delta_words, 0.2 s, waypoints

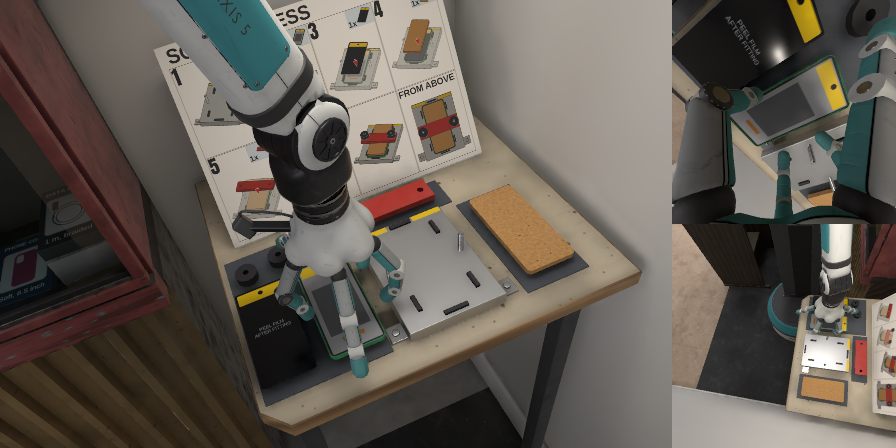R -78 530 399, 0 100 0, 89 0 45, 87, tips 0 -52 147, 112 -36 130, 30 41 147, -30 41 147, -112 -36 130. Camera 575, -12 71 69, 99 17 0

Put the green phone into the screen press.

R down 12 near 4 open 1t500500500i501500499m500500500r500500500l499500499
